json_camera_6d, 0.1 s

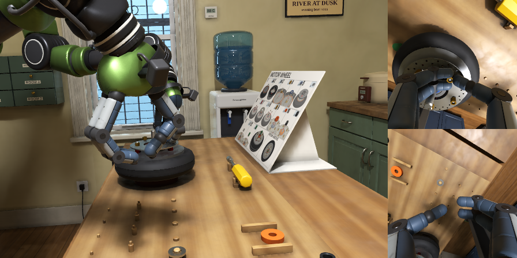R -71 41 428, 4 98 18, -81 14 -58, 16, tips 0 -17 130, 12 16 131, -12 16 131. L -57 37 790, 5 98 18, 49 13 -86, 0, tips 0 9 129, 12 -7 130, -12 -7 130. Base. Camera 284, -4 -98 -18
{"right": {"position": [-0.071, 0.041, 0.428], "rotation": [0.591, 0.123, -0.797, -0.806, 0.140, -0.576], "gripper": 0.016, "thumb": [0.000, -0.017, 0.130], "index": [0.012, 0.016, 0.131], "middle": [-0.012, 0.016, 0.131]}, "left": {"position": [-0.057, 0.037, 0.790], "rotation": [0.870, -0.129, 0.476, 0.490, 0.135, -0.861], "gripper": 0.000, "thumb": [0.000, 0.009, 0.129], "index": [0.012, -0.007, 0.130], "middle": [-0.012, -0.007, 0.130]}, "base": [0.000, 0.000, 0.000]}

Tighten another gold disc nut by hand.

{"right": {"position": [-0.071, 0.041, 0.428], "rotation": [0.591, 0.123, -0.797, -0.806, 0.140, -0.576], "gripper": 0.016, "thumb": [0.000, -0.017, 0.130], "index": [0.012, 0.015, 0.131], "middle": [-0.012, 0.016, 0.131]}, "left": {"position": [-0.058, 0.039, 0.791], "rotation": [0.974, -0.082, 0.212, 0.224, 0.178, -0.958], "gripper": 0.000, "thumb": [0.000, 0.002, 0.125], "index": [0.012, -0.003, 0.128], "middle": [-0.012, -0.003, 0.128]}, "base": [0.000, 0.000, 0.000]}
